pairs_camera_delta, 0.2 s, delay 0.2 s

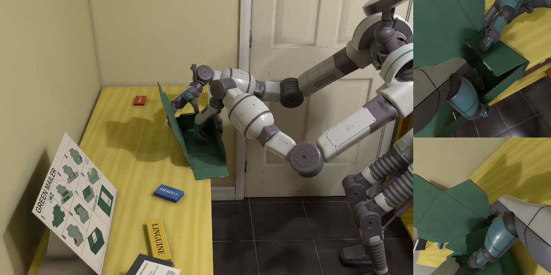R -101 -95 2101, 14 73 -67, -88 40 25, 109, tips 22 -6 153, 29 118 156, 6 129 154. L 24 -9 2061, 31 78 55, 95 -25 -18, 42, tips 21 -25 154, 29 -87 153, 6 -87 153. Base. Camera 1902, -1 -85 -52

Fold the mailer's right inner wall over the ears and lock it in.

R: position x=-1 y=+1 z=+1 rotation rx=+0.1 ry=-0.1 rz=+0.0 grip=-1 thumb thumb_x=+0 thumb_y=-1 thumb_z=+0 index index_x=+1 index_y=+3 index_z=-1 | L: position x=+1 y=+7 z=+5 rotation rx=+0.0 ry=+0.6 rz=-0.7 grip=+3 thumb thumb_x=+0 thumb_y=-1 thumb_z=+0 index index_x=+0 index_y=-4 index_z=+1 middle middle_x=+0 middle_y=-3 middle_z=+1
